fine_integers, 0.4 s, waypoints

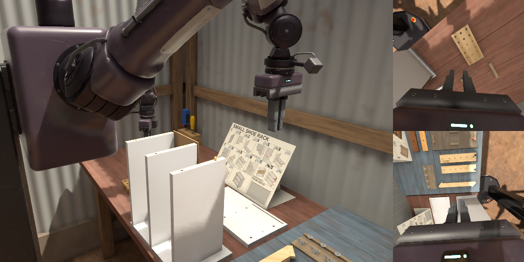R 450 -272 513, 1 -1 -100, -100 -3 -1, 7. L 452 442 246, -1 -1 -100, 63 77 -1, 20. Base. Camera -72 -705 711, 54 78 -31, 82 -57 1
44960,-27165,51287,-22488,21905,-158,742,45174,44177,24600,-10561,-29500,151,2000,0,0,0

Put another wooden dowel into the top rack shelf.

44966,-27160,51179,-22490,21918,-156,871,45509,49600,14869,-3871,-31173,89,2000,-16,4,1
